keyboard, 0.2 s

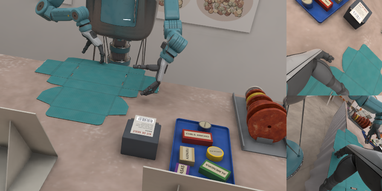R -178 724 1623, -12 99 7, 88 14 -46, 96, tips 15 -12 123, 21 106 124, 4 106 125. L 61 656 1276, -91 42 1, -37 -81 45, 96, tips 15 12 123, 21 -106 124, 4 -106 125. Base. Camera 747, 6 50 87, 99 -12 0

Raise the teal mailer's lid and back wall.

R> f9 L> a3 f1 s11 i3 q5 j5
